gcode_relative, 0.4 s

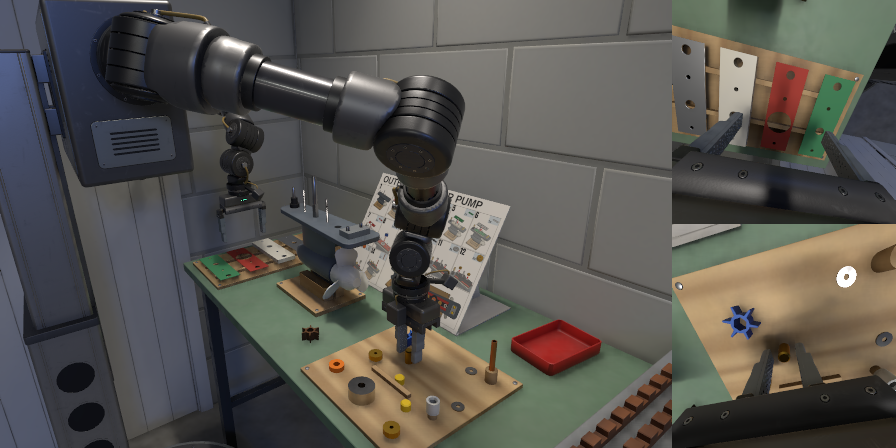R 435 -396 26, 0 0 -100, 3 -100 0, 31. L 360 243 97, 0 1 -100, -100 -3 0, 110. Base. Camera -77 -959 560, 50 80 -34, 84 -54 -3

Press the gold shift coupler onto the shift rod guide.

T1 G91 G1 X0.1 Y-0.1 Z-0.7 A0.0 B0.0 C0.0 S7.4
